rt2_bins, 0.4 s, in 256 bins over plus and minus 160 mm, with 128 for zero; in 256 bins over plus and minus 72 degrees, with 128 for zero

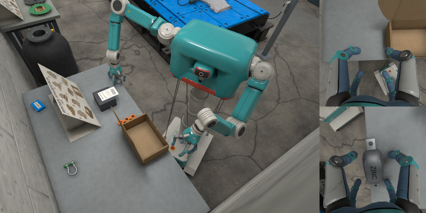R 200 -565 864, -1 1 -100, 29 -96 -1, 90, tips 0 -52 123, 52 0 123, 0 52 123, -52 0 123. L 519 100 1038, 43 -24 -87, 21 -91 36, 73, tips 0 43 123, 44 0 123, 0 -43 123, -43 0 123. Base. Camera 965 198 1953, -53 -28 -80, -52 85 5

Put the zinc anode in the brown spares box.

0 127 128 126 120 113 129 72 128 128 128 128 128 128 128 128 128 128 128 128 128 128 128 128 128 128 107 128 128 128 128 128 128 128 128 128 128 128 128 128 128 128
